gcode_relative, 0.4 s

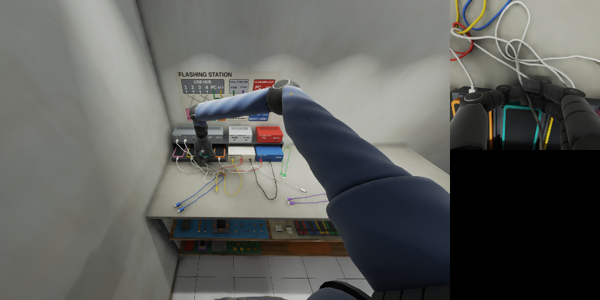R 888 9 39, 0 0 -100, 12 99 0, 0, tips 0 -11 159, 15 5 160, -15 13 160. Base. Camera 142 -16 754, 75 -11 -65, -15 -99 0

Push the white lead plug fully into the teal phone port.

G91 G1 X0.0 Y0.0 Z0.0 A0.0 B0.0 C0.0 S10.1
M100 (thumb) 0.0 -17.0 6.5
M100 (index) 0.0 18.3 4.0
M100 (middle) 0.0 14.4 3.7
